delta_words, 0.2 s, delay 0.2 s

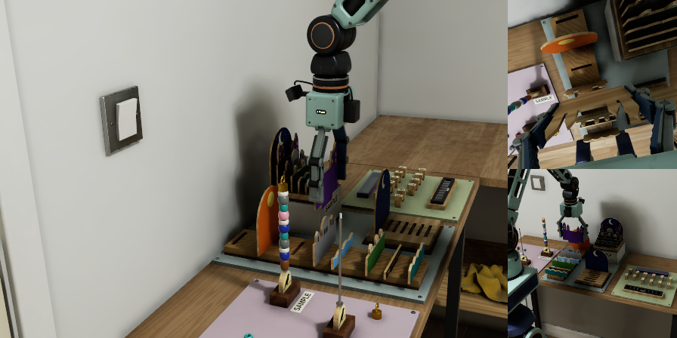R 125 412 1109, -2 100 0, 43 0 90, 119. Camera 561, -1 32 95, 100 3 0

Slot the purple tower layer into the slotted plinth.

R right 98 up 12 away 4 tipright 1 close 9
